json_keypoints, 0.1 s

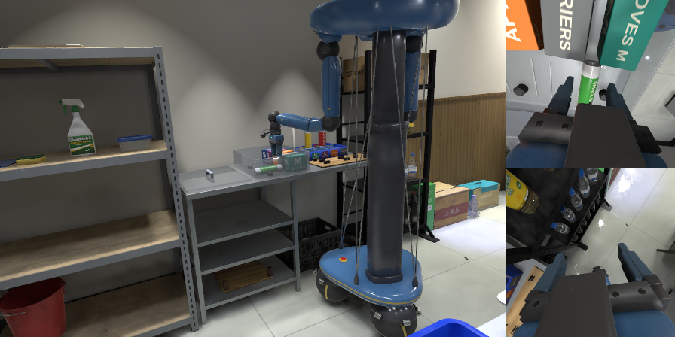R 433 -419 1055, 37 -21 -91, -50 -87 0, 94. L 235 485 906, 0 0 -100, -95 -30 0, 59. Base. Camera -1512 728 1234, 97 -5 -22, -7 -99 -7
{"right": {"points": [389.2, -393.8, 1163.4, 461.6, -369.6, 1054.6, 404.9, -468.5, 1054.7]}, "left": {"points": [235.0, 485.0, 1025.6, 197.5, 472.8, 905.6, 273.0, 496.8, 905.7]}, "base": [0.0, 0.0, 0.000]}

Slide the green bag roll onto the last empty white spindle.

{"right": {"points": [389.3, -394.0, 1163.3, 461.6, -369.8, 1054.6, 404.9, -468.7, 1054.6]}, "left": {"points": [235.1, 484.8, 999.1, 197.5, 472.6, 879.1, 273.0, 496.5, 879.1]}, "base": [-0.1, 0.0, 0.000]}
